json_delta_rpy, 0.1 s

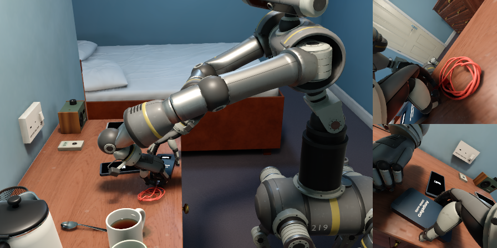R 623 199 15, 3 22 -97, 99 -14 0, 74, tips 13 -4 105, 18 82 105, 3 83 105, -10 83 102, -24 80 89. L 639 320 4, -14 -21 -97, 99 -6 -13, 0, tips 13 -30 90, 15 -49 93, 5 -38 53, -9 -36 47, -18 -35 43. Camera 561 1329 653, -1 -91 -41, -100 2 -2

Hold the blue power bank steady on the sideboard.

{"right": {"grip": 0.79}, "left": {"position": {"x": -0.1, "y": -1.3, "z": -0.2}, "thumb": {"thumb_x": -1.0, "thumb_y": 0.0, "thumb_z": 1.0}, "index": {"index_x": -1.0, "index_y": -1.0, "index_z": 2.0}}}
